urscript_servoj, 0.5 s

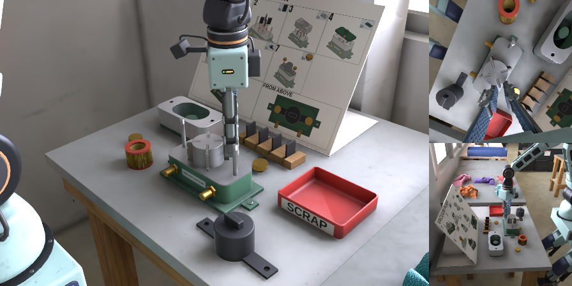R joints -3 15 -8 117 3 49 -141, 439 -26 87, 0 0 -100, 71 70 0, 16. Torso joints 279. Camera -55 -538 513, 57 64 -51, 73 -68 -5
servoj([-0.0603, 0.2611, -0.1395, 2.0342, 0.0452, 0.8512, -2.4553])
rq_move(225)
set_torso([0.279])

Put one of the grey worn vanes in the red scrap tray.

rq_move(255)
